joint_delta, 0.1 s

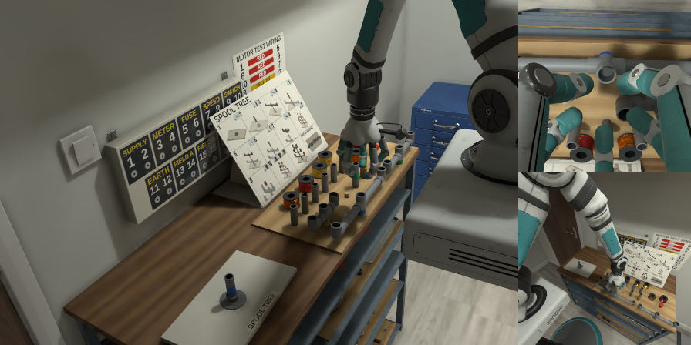R joints 34 31 125 0 24 -71, 406 -234 146, 0 0 -100, 80 59 0, 42, tips 0 -29 147, 28 -9 147, 17 23 147, -18 23 146, -28 -9 146. Torso joints 861. Base. Camera 12 757 767, 51 -70 -50, -84 -54 -10

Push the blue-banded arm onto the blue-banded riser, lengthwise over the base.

R500514497500490503500t500500500i500500500m500500500r500500500l500500500 B500500500
